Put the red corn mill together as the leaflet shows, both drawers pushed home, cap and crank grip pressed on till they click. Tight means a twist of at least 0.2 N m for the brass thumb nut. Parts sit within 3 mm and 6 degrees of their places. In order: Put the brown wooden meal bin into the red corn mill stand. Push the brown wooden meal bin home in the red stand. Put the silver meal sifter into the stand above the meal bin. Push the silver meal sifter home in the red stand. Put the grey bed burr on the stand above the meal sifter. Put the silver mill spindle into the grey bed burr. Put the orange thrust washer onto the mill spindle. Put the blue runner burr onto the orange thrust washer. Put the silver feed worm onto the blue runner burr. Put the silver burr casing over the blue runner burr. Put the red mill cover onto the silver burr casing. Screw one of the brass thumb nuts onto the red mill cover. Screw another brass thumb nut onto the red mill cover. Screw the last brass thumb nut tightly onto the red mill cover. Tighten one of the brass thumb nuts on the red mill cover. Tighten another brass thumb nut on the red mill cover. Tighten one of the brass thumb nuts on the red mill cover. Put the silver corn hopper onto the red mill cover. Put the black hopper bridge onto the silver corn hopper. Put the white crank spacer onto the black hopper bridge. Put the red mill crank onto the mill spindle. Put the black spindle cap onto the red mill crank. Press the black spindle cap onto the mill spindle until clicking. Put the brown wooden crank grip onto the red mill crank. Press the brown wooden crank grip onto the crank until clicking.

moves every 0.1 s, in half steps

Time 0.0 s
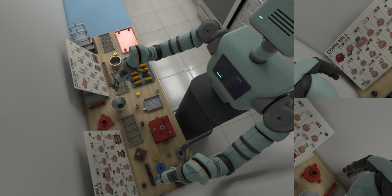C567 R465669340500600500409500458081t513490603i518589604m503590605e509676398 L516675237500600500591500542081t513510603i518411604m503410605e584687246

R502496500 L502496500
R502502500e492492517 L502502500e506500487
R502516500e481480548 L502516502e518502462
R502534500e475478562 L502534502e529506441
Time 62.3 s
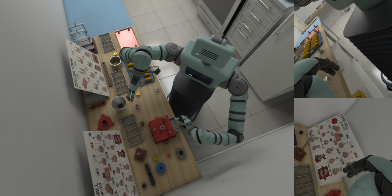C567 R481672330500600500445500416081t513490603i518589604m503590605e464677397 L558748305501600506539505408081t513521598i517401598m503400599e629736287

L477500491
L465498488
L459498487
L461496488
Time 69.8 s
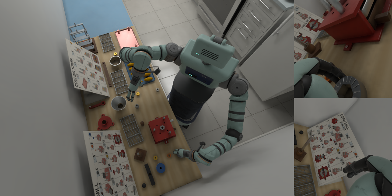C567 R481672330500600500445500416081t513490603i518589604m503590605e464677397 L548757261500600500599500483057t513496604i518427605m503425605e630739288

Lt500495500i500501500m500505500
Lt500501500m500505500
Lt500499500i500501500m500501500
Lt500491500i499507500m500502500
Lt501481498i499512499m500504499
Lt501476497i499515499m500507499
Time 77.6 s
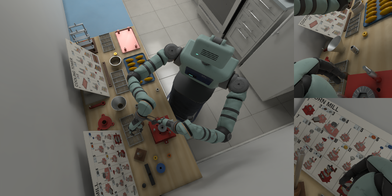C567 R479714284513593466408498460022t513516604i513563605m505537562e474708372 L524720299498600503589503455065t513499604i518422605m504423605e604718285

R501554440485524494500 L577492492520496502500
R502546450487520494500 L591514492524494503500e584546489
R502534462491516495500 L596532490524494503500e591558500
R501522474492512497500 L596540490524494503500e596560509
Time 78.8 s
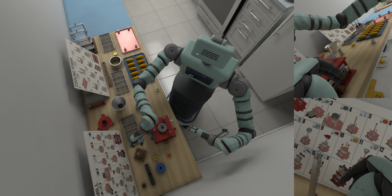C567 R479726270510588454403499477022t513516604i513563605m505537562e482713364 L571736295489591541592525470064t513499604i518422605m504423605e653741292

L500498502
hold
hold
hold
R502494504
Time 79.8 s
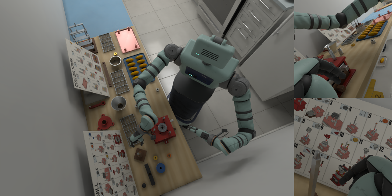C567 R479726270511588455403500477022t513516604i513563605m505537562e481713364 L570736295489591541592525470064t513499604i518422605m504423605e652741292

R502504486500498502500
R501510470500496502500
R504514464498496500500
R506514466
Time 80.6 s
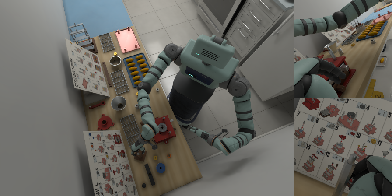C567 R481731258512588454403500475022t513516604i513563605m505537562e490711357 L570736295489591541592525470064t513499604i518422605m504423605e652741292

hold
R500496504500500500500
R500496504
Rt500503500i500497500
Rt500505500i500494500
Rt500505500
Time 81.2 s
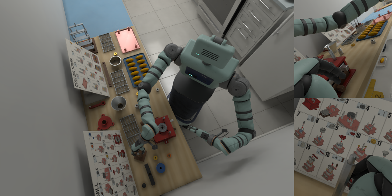C567 R481731258511588454403500475018t513518604i513561606m505537562e490711357 L570736295489591541592525470064t513499604i518422605m504423605e652741292

Rt500505500i500494500
Rt500504500i500494500
Rt499504500i500494500
Rt499504500i500494500
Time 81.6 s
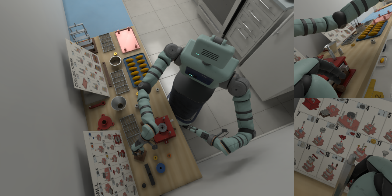C567 R481731258511588454403500475010t513523604i513554606m505537562e490711357 L570736295489591541592525470064t513499604i518422605m504423605e652741292

Rt500504500i501494500
Rt500504500i501494500
Rt500504500i501494500
Rt500501500i500497499
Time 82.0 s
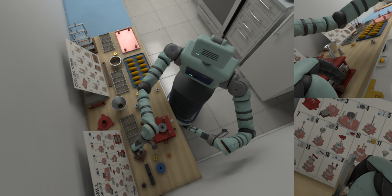C567 R481731258511588454403500475004t513526605i514548606m505537562e490711357 L570736295489591541592525470064t513499604i518422605m504423605e652741292

Rt501505498i501494497m500500499
Rt501509497i501491496m500500497
Ri501492497
R500492504m500500497
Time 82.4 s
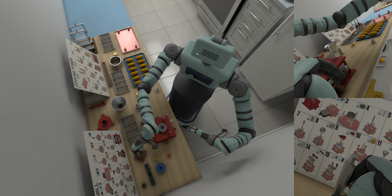C567 R481731258511588455403500475002t513527604i513547605m505537560e490711357 L570736295489591541592525470064t513499604i518422605m504423605e652741292

R502476504m500500497
R502460504i501491497
R502452504m500500497
R501452506
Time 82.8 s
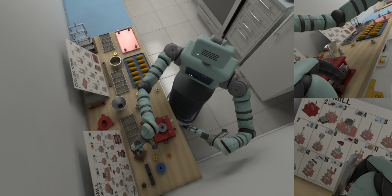C567 R481724258511588455403500475002t512527604i513547605m505537557e490708356 L570736295489591541592525470064t513499604i518422605m504423605e652741292

R505460511500496500500
R508466515500494500500m500500498
R515464524500490500500
R525460533500486500500
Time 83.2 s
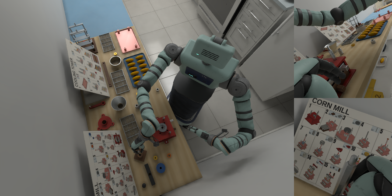C567 R483717261514588455405500470003t512527604i513547605m505537555e488706357 L570736295489591541592525470064t513499604i518422605m504423605e652741292

R536450542500480500500m500501498e476494519
R542440553500476500500e471488523
R550436560500472500500e473488523 L500496504500500500500
R551438562500470500500e475488521
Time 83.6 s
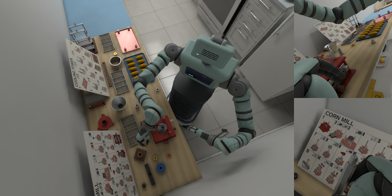C567 R493705271520588458411499454003t512527604i513547605m505538553e482704362 L570736295489591541592525470064t513499604i518422605m504423605e652741292

R555448566500470498500
R561460571502470498500
R562472573502470498500
R561484571502472500500 L502496502
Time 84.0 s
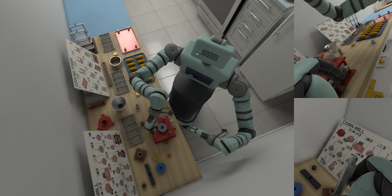C567 R506697286529588463424499435003t512527604i513547605m505538553e476702368 L570736295489591541592525470064t513499604i518422605m504423605e652741292

R552492560502476500500
R541498549502482498500
R530502536500486498500
R521506525500490498500
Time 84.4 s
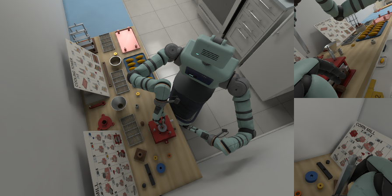C567 R515697297534588468434498425003t512527604i513547605m505538553e473702372 L570736295489591541592525470064t513499604i518422605m504423605e652741292

R514512518502494498500
R511518513502496500500e500526502
R505526509
R501534506
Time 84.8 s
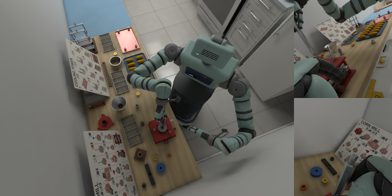C567 R517702299535589470436499423003t512527604i513547605m505538553e473706373 L570736295489591541592525470064t513499604i518422605m504423605e652741292

R500536504
R502530502
R502516502
hold
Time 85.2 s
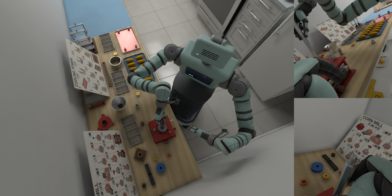C567 R518709299535589470436499423003t512527604i513547605m505538553e472711375 L570736295489591541592525470064t513499604i518422605m504423605e652741292

R500496504
hold
hold
R498500502
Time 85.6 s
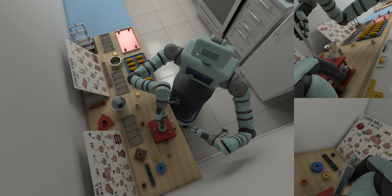C567 R517709300535589470436499423003t512527604i513547605m505538553e472711375 L570736295489591541592525470064t513499604i518422605m504423605e652741292

R498504500
R498504500
R500506502
R500506504
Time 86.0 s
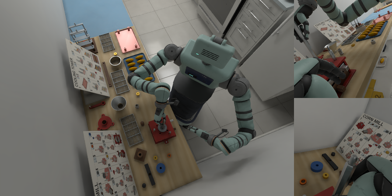C567 R517711299535589470436499423003t512527604i513547605m505538553e472713375 L570736295489591541592525470064t513499604i518422605m504423605e652741292

R500508504
R500508502
R502506502
R502502504
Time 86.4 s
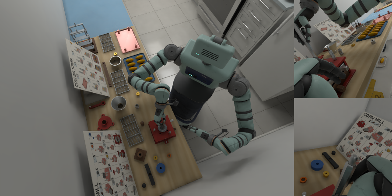C567 R517713299535589470436499423003t512527604i513547605m505538553e472715376 L570736295489591541592525470064t513499604i518422605m504423605e652741292

hold
R500496502
hold
hold
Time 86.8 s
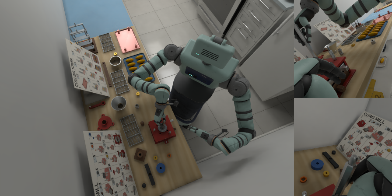C567 R517713299535589470436499423003t512527604i513547605m505538553e472715376 L570736295489591541592525470064t513499604i518422605m504423605e652741292

R504496502500502502500
R506498503500506504500e507502491
R504500502500506504500
R504500502500504502500
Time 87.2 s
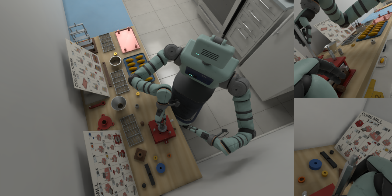C567 R518714299532589469433498425003t512527604i513547605m505538553e473715375 L570736295489591541592525470064t513499604i518422605m504423605e652741292

R502502504
R500502504
R500500504
hold
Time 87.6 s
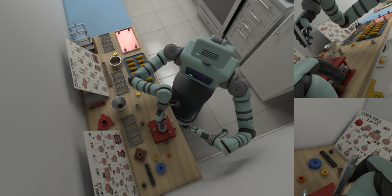C567 R518715299532589468433498426003t512527604i513547605m505538553e473715375 L570736295489591541592525470064t513499604i518422605m504423605e652741292

hold
hold
Rt501505499i500496499
Rt499500500i500499500
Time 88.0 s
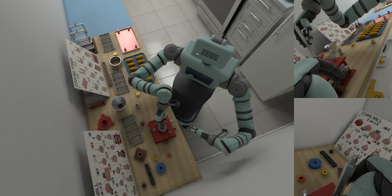C567 R518715299532589468433498426004t512527604i513548606m505538553e473715375 L570736295489591541592525470064t513499604i518422605m504423605e652741292

Rt500499500i500501500
Rt500498500i500501500
Rt501498500i500502500
Rt501497500i500503500
R500498502t500492500i499511499m500498503
